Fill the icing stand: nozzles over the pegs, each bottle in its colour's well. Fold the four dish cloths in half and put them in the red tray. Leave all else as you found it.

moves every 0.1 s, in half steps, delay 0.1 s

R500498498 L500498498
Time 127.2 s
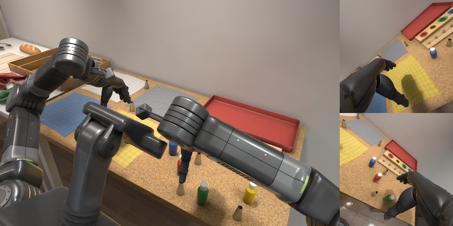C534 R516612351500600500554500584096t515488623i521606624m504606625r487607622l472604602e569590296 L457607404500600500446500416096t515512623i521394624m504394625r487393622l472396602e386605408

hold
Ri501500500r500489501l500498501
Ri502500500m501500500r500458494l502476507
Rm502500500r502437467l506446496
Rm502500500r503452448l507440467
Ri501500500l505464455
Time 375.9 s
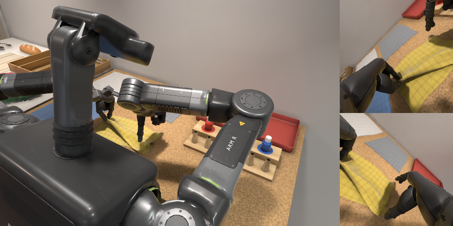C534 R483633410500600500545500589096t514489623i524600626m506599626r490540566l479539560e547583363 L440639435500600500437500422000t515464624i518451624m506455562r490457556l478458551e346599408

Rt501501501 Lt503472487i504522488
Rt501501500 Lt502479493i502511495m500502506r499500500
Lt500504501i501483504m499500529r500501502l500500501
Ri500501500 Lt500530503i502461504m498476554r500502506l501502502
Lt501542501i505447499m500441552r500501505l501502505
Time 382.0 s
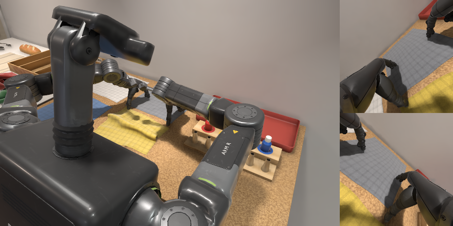C534 R507646452505599509545490589096t515485621i524606624m506606625r490540566l479539560e546594365 L466645477506600508438510422096t515512622i524394624m507394626r490460566l478461560e373607429

R500484498t500498499 L502488498
R500470498t500509503i500493501m500496500e498480500 L502472498500500498500t500490503i500507501m500504499
R500454498500500502500t500517504i500488501m500490500e498470498 L501454496500500500500t500493502i500512501m500510500
R497444491t500517503i500486500m500488500 L497442493t500497501i500514501m500512500e504476503
R491442482498500502500t500513501i500488500m500488500 L491442480498500502500i500512500m500513500e496474499
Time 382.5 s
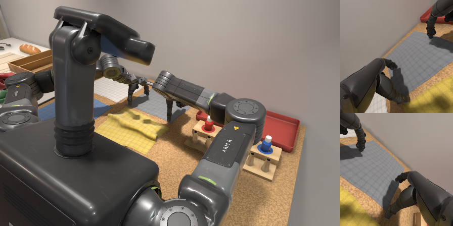C534 R506639452504600509545491589089t514493623i524595625m506599625r490540566l479539560e546591365 L466639478506600507438509422086t515503625i524404625m506401625r490460566l478461560e373605429

R485450469496500501500i500488500m500488500 L483450469i500512500m500512500
R477468456496500501500i500494500m500488500 L473470455497500504500i500509500m500512500
R470486446496500501500t500503498i500495500m500495500 L468484446495500503500m500505500
R465496442495500503500t500508500m500495500 L465494440495500503500m500505500
R465498440495500503500t500506500 L465498440495500503500t500493501i499503500m500502500r500500499l501500499
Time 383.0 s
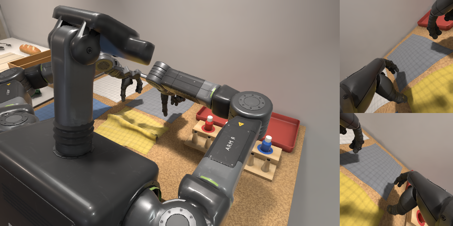C534 R502631444503600506545493589063t515504624i524582625m506583625r490540566l479539560e547585363 L460631469504600505438507422071t515504625i524419626m506417625r490460566l478461560e369601427

R467498440496500501500t500505500 L465500440495500503500t500500499i500501500m500501500r500501500l501500500
R467498442496500501500t500504500i500497500m500498500e500490498 L465498442495500503500t500496500m500501500r500501500
R467500442495500503500t500501500i500499500m500499500e498490500 L465498442495500503500t500492500r500500501
R467500442t500501500m500501500e498492500 L467498442t500488500r500499500
R470498446496500501500t500501500i500501500m500501500 L468498446497500504500t500489500
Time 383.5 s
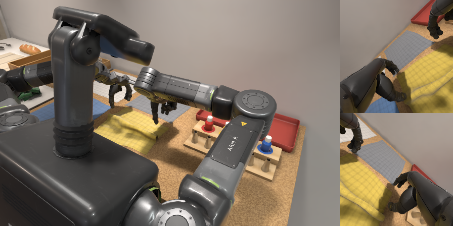C534 R492631427501600502545498589052t515512624i524579625m506580625r490540566l479539560e549583362 L450631453502600502438502422060t515495625i524420626m506420625r490460566l479461560e359600420

R473498453 L472498451i499504499m500505499r500500499l500500499
R478500462 L478500460t500501500i500499500m499500500l500500499
R485500471498500502500 L485500471498502502500t500499500m500499500l499500500
L492498485i500498500l500500501
R499498494 Lr500500501
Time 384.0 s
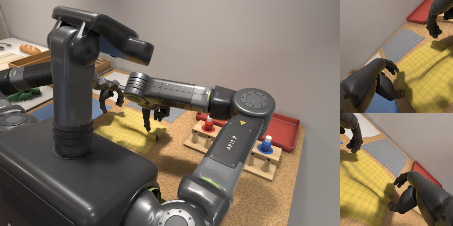C534 R486631417500600500545500589052t515513624i524580625m506580625r490540566l479539560e548582363 L444631443500600500437500422053t515488625i524420626m506420625r490460566l478461559e352599414

hold
hold
R498498498t500499500i500501500m500501500
R499500496502500498500t500493500i500507500m500507500
R499502496t500488500i500512500m500512500
R499502496502500498500t500484500i500516500m500515500
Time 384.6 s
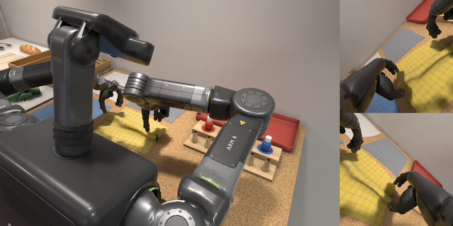C534 R486632417500600501545499589060t515509624i524585626m506585625r490540566l479539560e548582363 L444631443500600500437500422052t515487625i523420625m506420625r490460566l479461560e352599414

R499502496504500499500t501486500i500515500m500516500
R497502493504500499500t500486499i499510500m500514500
R497504493504500499500i499506499
R497504493505500497500t500496499i500503499
R497502495505500497500
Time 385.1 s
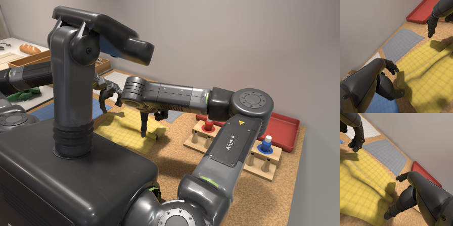C534 R485633417502600504545496589096t515488623i523603625m506606626r490540566l479539560e547583363 L444631443500600500437500422052t515487625i523420625m506420625r490460566l479461560e352599414

R497502495505500497500
R497502493504500499500
R497502493504500499500i500501500
R499502496504500499500
R499502496504500499500
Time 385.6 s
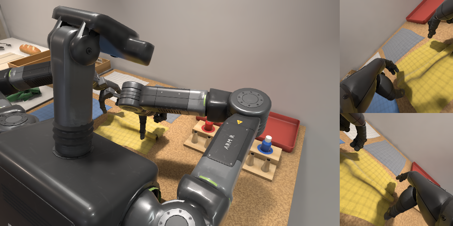C534 R484634416504600507545492589096t515488623i524605624m506606626r490540566l479539560e546583364 L444631443500600500437500422052t515487625i523420625m506420625r490460566l479461560e352599414

R499502496
R499504496
R499512496
R500524498
R500536498e499516504
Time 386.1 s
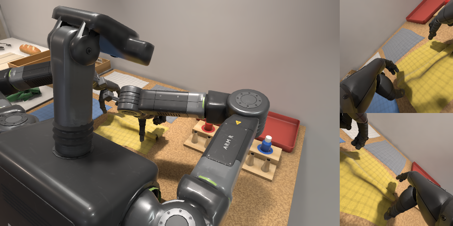C534 R484636416504599509545490589096t515488623i524606624m506606626r490540566l479539560e546584364 L444631443500600500437500422052t515487625i523420625m506420625r490460566l479461560e352599414

R500544498e497518506
R501538496
R499528496
R497512491
R492504485
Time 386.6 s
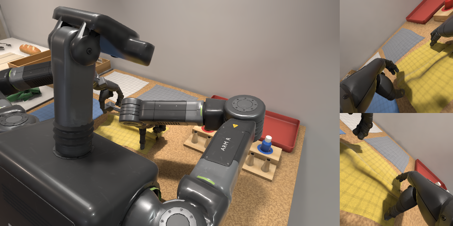C534 R484645416504599509545490589096t514488623i524606624m506606626r490540566l479539560e546588365 L444631443500600500437500422052t515487625i523420625m506420625r490460566l479461560e352599414

R491506480
R487506478
R488506476t501494498
R486506473t502490497
R486506473t502487496
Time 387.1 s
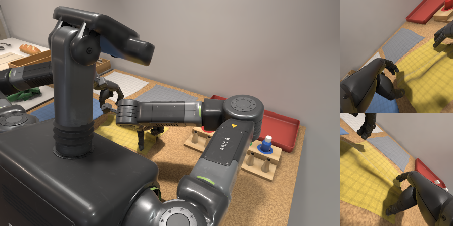C534 R482645412504600509545490589095t514496625i524606624m506606626r490540566l479539560e545589366 L444631443500600500437500422052t515487625i523420625m506420625r490460566l479461560e352599414

R486506475502498498500t502486496
R487506478t502487496
R487506478t502488496
hold
R496504489500500498500t503489496
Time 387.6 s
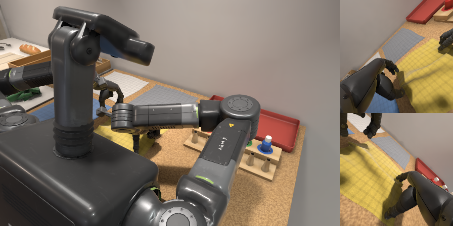C534 R479645408504599509545490589096t515488623i524606624m506606626r490540566l479539560e543589367 L444631443500600500437500422052t515487625i523420625m506420625r490460566l479461560e352599414

hold
Rt502493497
Rt501497499
Rt501499500
Rt500501500
Rt500502501
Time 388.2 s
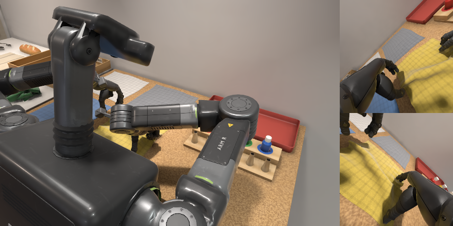C534 R478645407504600509545490589096t516482621i524606624m506606626r490540566l479539560e543589367 L444631443500600500437500422052t515487625i523420625m506420625r490460566l479461560e352599414

R501496496500500500500t500502501 Lt500496500i500504500m500504500
R500482498498500502500t500503501 L500500498t500495500i500505500m500505500
R504466503496500501500t500503501e503478494 Lt500495500i500505500
R504458503495500503500t499504501 L501502496t500495499i500502500r500500499l500500499
R504464503495500503500t499507502i500493501m500495500 L499502496t499500500
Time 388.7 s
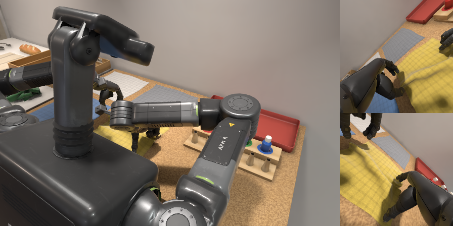C534 R479642407504600507545492589096t516485622i524606624m506606626r490540566l479539560e543587367 L444632443500600500437500422043t515483625i523425625m506425625r490460566l479461560e352599414

R504480503t499511502i500487501m500490500 L499504496t500496500i500502500m500502500
R504492503t499515502i500486501m500489500 L501502496t500488498i500506499m500506499r500499498l500500498
R504498503t500512501i500488500m500489500 L501504496t499500500i501500500m500500501r500500501l500500501
R503498505500500500500i500489500m500488500 L501504496t500504500i500498500m500498500l500500501
R503498505i500489500m500488500 L499504496
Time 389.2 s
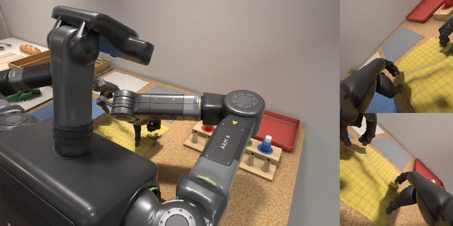C534 R479638408502600504545495589075t515501626i524589626m506594625r490540566l479539560e544585366 L444633442500600500437500422030t515474624i524429625m506428625r490460565l479461558e351599413

R503498505498500502500t500502498i500489500m500488500 L499504496m500499500
R503498505t500508499i500495500m500489500 L499504496
R505498505t500510500i500496500m500495500 L501504496
R505500507t500512500m500496500 L499506496
R505500507498500502500t500505500i500495499m500496499 L499506496
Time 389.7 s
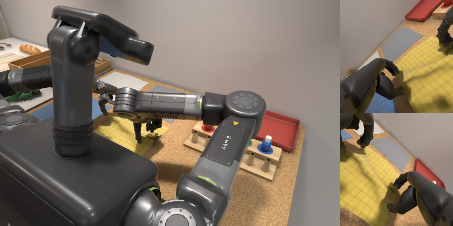C534 R480638410502600503545497589050t515511624i524576626m506576626r490540566l479539560e545586365 L443635442500600500437500422039t515480624i523426625m506425625r490460566l478461560e351599413

R503498507t500499500i500499500m500499500 L499504496
R505498507t500502500 L501504496
R505498507498500500500t500510499i500497500m500496499r500501499l500500499 L501504496
R505498505t500501500i500501500m500500499r499500500l500499500 L498504498
R503498505500500502500t499500500m500501500 L498502498
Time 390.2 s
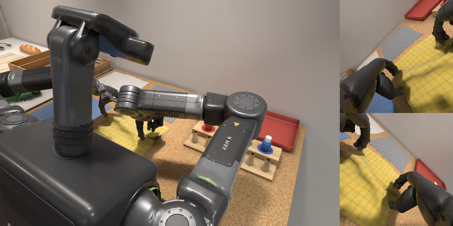C534 R481638413501600501545498589039t515519624i524573625m506573625r490540566l479539559e545586365 L443637442500600500437500422039t515480624i523426625m506425625r490460566l478461560e350600412

R501498504500500502500 L499502496
R503498505 L501502496
R504498503l500501500 L501502496
R504498503 L501502496
R502504500 L501504496
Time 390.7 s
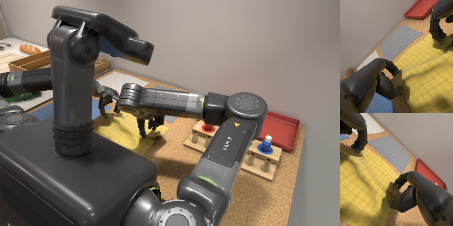C534 R482638414500600501545499589040t515519624i524574625m506574625r490540566l479539560e545586365 L443638441500600500437500422039t515480624i523426625m506425625r490460566l478461560e350600412

R502514500 L501514496
R500522498 L500522498
R500526498 L500526498
R500526498500500500500e497510504 L500526498
R501522496 L500524498
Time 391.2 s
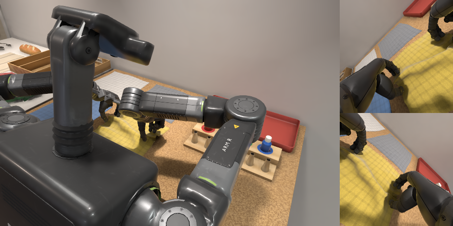C534 R482643415500600501545499589040t515519624i524574625m506574625r490540566l478539560e546589365 L443642441500600500437500422039t515480624i523426625m506425625r490460566l478461560e349600411

R500516498 L500518498
hold
R500504498t501500500 L501504496
hold
hold
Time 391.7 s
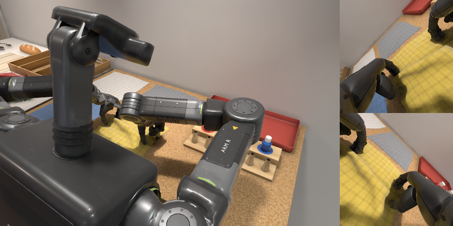C534 R482646415500600500545500589040t514519624i524574625m506574625r490540566l478539560e545590366 L443646441500600501437500422040t515481624i523426625m506426625r490460566l478461560e349601411

Rt501504500i500495500m500496500 Lt500496500i500503500m500504500
Rt501505500 Lt500495500i500504500
Ri500495500m500495500 Lm500505500
Rt501502500i500494500m500495500 Li500504500
Rt501501500i500493500m500495500 Lt501500500m500505500
Ri500498499m500495500 Li500504500m501500500
Rm500495500 Li500504500
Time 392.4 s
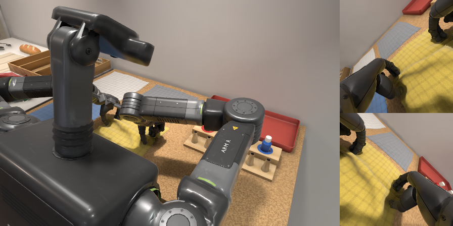C534 R482646415500600501545499589035t515519625i524572626m506567625r490540566l478539560e545590366 L443646441500600501437500422036t515481624i523432625m506428625r490460566l478461560e349601411

Rm500495500 Lt500499500i500504500m500499500
Rm500495500 Li500504500
Ri500501500m500495500 Li500504500
Rt501510498i499497499m500496498l500500499 Li500504500
Rt502523495i499490498m499490495r500500497l500500497 Li500505500
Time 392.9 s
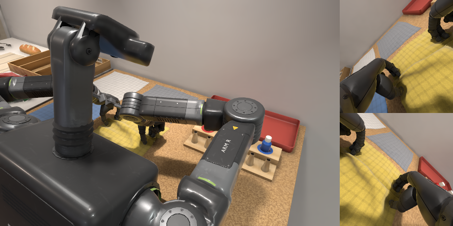C534 R482646415500600501545499589032t515519625i524571625m507563626r490540566l478539560e545590366 L443646441500600500437500422034t515481624i524437625m506428625r490460566l478461560e349601411

Rt503532490i498485496m499486493l501500497 Li500506500
Rt503529490i499488497m499489495r501500497 Lt501489498i499505498m500504499r500500499
Rt502516494i499491498m500492497r500500497l501501498 Lt502477495i498511496m500510497r500500497l501500497
Ri500493499m500491498l501501498 Lt503468490i497516494m499515495
Rt501514495i499492498m500490497r500500497l500500498 Lt502476491i498515494m499512496r500500497
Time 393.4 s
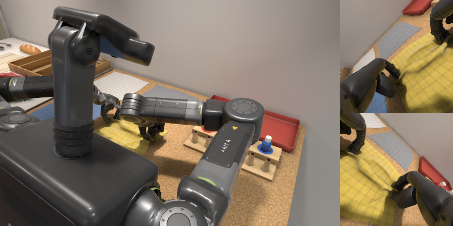C534 R482646415500600500545500589000t517542620i522558623m506553622r490540562l479540556e545591366 L443646441500600500437501422011t516465621i523443624m506435623r490460564l479461558e349601411

Rt501516493i499491497m499488495r500501497l500500498 Lt501485494i499511496m500509498r500500497l501500498
Rt501517493i499490497m498487495l500500498 Lt501485494i498513496r500500497l500500498
Rt500518492i499489496m497486494r500501498l500501498 Lt501484494i498514496m500505500r500500497l500500498
Ri498489496r500501498l500501498 Lt501482493i497515495m500505499r500500497l500500498
Rt500518492i498488496m500488494 Lt502480492i497517494m500506498l500499498
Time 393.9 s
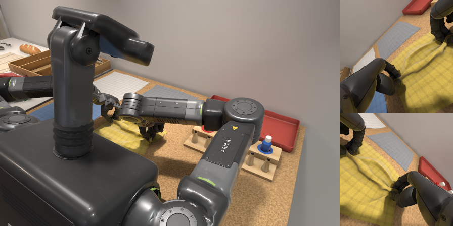C534 R482646415500600501545499589000t519543621i524557624m507550624r490541558l478541552e545590366 L443646441500600501437501422000t517460621i523446625m506446622r491460560l479461555e349601411

Rt499519492r500501499l500501499 Lt502479491i496518493m500507497r500499498l500499498
Rt499520491i498487495m497487493r500501499 Lt502478490m499507497l500499498
Lt501477490i493517493m499507497r499499498
Ri497486495m499488493r499501499 Lm499507497r499499499l500499499
Rt499521490 Lt502478490m500508497
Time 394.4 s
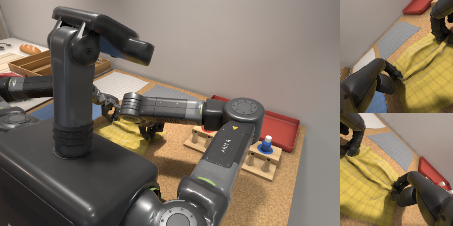C534 R482646415500600501545499589000t520543621i524557624m506548624r490542556l478542551e545590366 L443646441500600501437501422000t517458622i528451625m506447622r490459557l479459552e349601411

Li491515494r500498499
Rm498487493r500501500 Lt502477489
Lt502476489i491516493m499509496
Rt499522490
Ri497486494 Lm499509496
Rm498487492 Lt503475488i492517492m499510495
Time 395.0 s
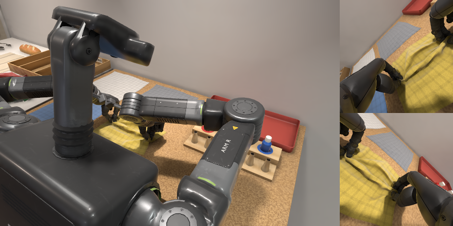C534 R482646415500600501545499589000t520542622i524556625m507548625r490543556l478542551e545590366 L443646441500600500437500422000t516458622i526450626m506448623r490457556l478459551e349601411

R501500496t499520491i497487495m498488493 L498502498t502478490i493516493m499509496
R501494496t498516494i498489496m499490495 L498494498t502482493i494514494m499507497
R503486496t498513495i498490496m499491495 L498486498t501485494i495512495m500505498
R502478498t498511496i499491497m501493496 L500478498t501486495i495511495
R502474498t498509496m503495497 L500474498t501488496i495511496m500504499
R501474496i499492497 L500474498i495510496
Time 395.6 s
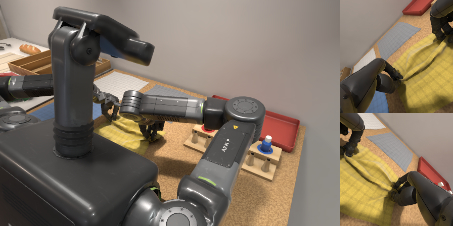C534 R482644415500600500545500589000t519542622i523557625m504546624r490543556l478542551e546589365 L443644441500600500437500422000t516459623i526450626m506448623r490457556l478459551e349601411

R501476496t497509497 L500474498t501489496
R502476498t496508498i498493498m498494497 L500474498i494510496m500504498
R502480498t496508497 L500478498t500490496
R502488498t496508497 L502486498i495510496
R500494498 Lt501490497
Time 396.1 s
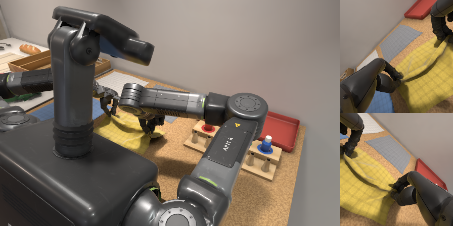C534 R482638415500600500545500589000t520542623i524556626m506547625r490543556l478542551e546587365 L442638441500600500437500422000t515459623i525449626m506447624r490457556l478459551e349600411

Lm499504498
hold
hold
R501488496 L501488496m500504498
R501478496 L501478496
R502468498e499478496 L500468498
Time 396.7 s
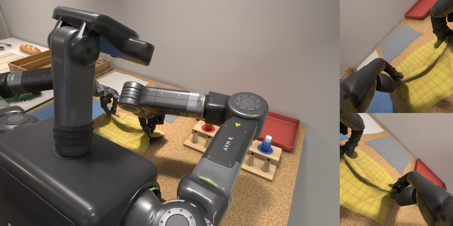C534 R482637415500600500545500589000t520542623i523556626m505546625r490543556l478542551e546586365 L443637441500600500437500422000t515459623i525449626m506447624r490457556l478459551e350600412

R502462498 L500462498502500498500
R503454496502500498500 L498454498
R501450496 L498450498502500498500
R503446496502500498500 L498446500
R502442498504500499500 L500444500502500498500
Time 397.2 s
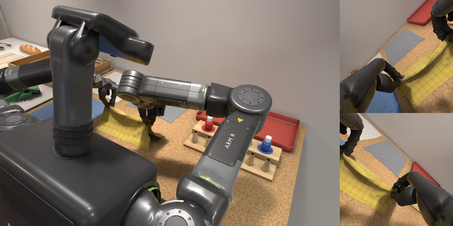C534 R483627415501600501545498589000t520542623i523556626m505546625r490543556l478542551e546580363 L442627441501600501437502422000t515459623i525449626m506446624r490457556l478459551e350598413

R506442503 L504442503502500498500e510488512
R509444508504500499500 L507442507502500498500e514484514
R515452517 L513450518502500498500
R522456528504500499500 L520456528505500497500
R524466536e501482492 L525466535
